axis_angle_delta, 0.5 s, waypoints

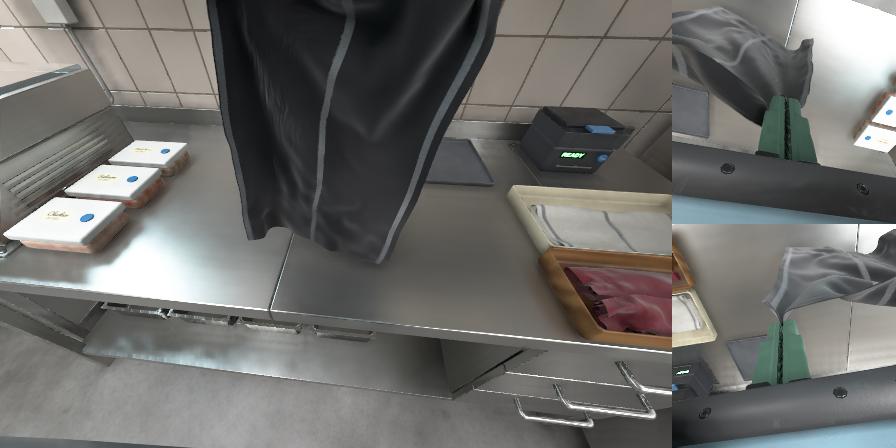R 480 -97 422, 10 0 -99, 0 100 0, 2. L 486 111 423, 10 -1 -99, 2 100 0, 2. Base. Head 3 46. Camera 205 4 403, 70 3 -72, 5 -100 0

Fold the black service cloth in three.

right gripper: 0.0
left position: 0.0 0.0 0.0; gripper: 0.0
